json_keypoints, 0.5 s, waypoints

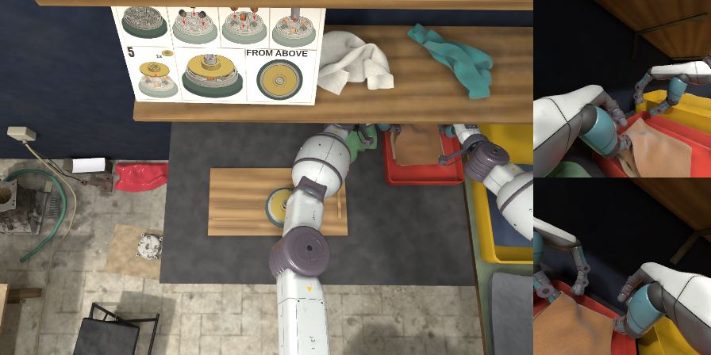R 1047 -74 98, 41 8 -91, 89 18 41, 33, tips 21 32 153, 30 85 154, 6 85 154. L 1023 44 66, 3 -73 -69, -87 31 -37, 20, tips 21 -38 153, 30 -78 154, 6 -78 155. Base. Camera 458 383 1209, 25 5 -97, 19 -98 0
{"right": {"points": [998.4, -83.9, 207.1, 1023.7, -79.1, 87.0, 1070.7, -69.8, 108.8], "thumb": [21.1, 31.7, 153.2], "index": [29.9, 84.6, 154.4], "middle": [5.5, 84.8, 154.0]}, "left": {"points": [1019.4, 130.9, 147.9, 1005.4, 49.9, 58.1, 1040.5, 37.3, 73.1], "thumb": [21.0, -37.7, 153.0], "index": [29.8, -78.2, 154.2], "middle": [5.6, -78.3, 154.5]}, "base": [0.0, 0.0, 0.000]}

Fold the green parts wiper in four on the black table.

{"right": {"points": [941.6, -81.3, 228.7, 972.4, -74.3, 109.2, 1023.0, -62.6, 137.6], "thumb": [21.1, 27.7, 153.2], "index": [29.9, 87.0, 154.4], "middle": [5.5, 87.3, 154.0]}, "left": {"points": [1008.2, 155.7, 172.6, 997.5, 80.1, 76.9, 1038.3, 64.6, 96.6], "thumb": [21.4, -32.8, 153.0], "index": [29.8, -83.1, 154.2], "middle": [5.6, -82.7, 154.5]}, "base": [0.2, 0.1, 0.000]}
